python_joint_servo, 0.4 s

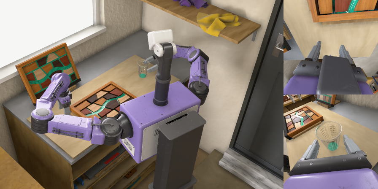R joints 98 45 34 47 49 -89 90, 630 -349 89, 27 86 -43, 96 -29 0, 80. L joints 105 58 69 102 -54 -97 -19, 510 279 100, 0 0 -100, -100 0 0, 63. Torso joints 756. Base. Camera -855 772 1457, 61 -45 -65, -56 -83 5
right.servo_j([1.708, 0.790, 0.592, 0.821, 0.851, -1.548, 1.571])
right.gripper.move(0.080)
left.servo_j([1.836, 1.015, 1.212, 1.778, -0.949, -1.694, -0.326])
left.gripper.move(0.063)
torso.move(0.756)
base.move(0.000, 0.000, 0.000)

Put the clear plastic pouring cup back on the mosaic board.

right.servo_j([1.796, 0.871, 0.579, 0.776, 0.845, -1.715, 1.704])
